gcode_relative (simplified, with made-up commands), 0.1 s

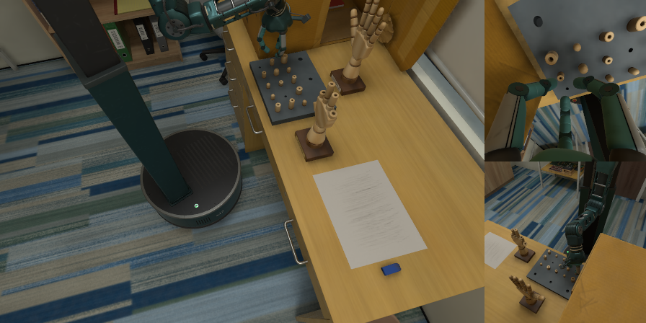R 422 -110 853, -1 0 -100, -95 -31 1, 31, tips 0 -24 152, 21 12 153, -21 12 152. Base. Camera -136 -719 1512, 26 41 -87, 81 -59 -3

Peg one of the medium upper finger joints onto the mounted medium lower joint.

G91 G1 X0.3 Y1.7 Z-7.8
